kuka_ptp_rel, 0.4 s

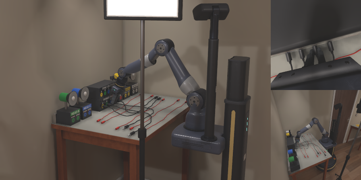R joints 4 43 75 3 41 -7, 654 -33 835, 37 1 -93, 1 -100 -1, 14. Torso joints 382. Base. Camera -654 2156 1563, 45 -86 -25, -89 -46 0

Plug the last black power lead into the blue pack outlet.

PTP_REL {A1 0.00, A2 0.06, A3 -0.14, A4 0.01, A5 0.17, A6 -0.01}
GRIP(29.3)
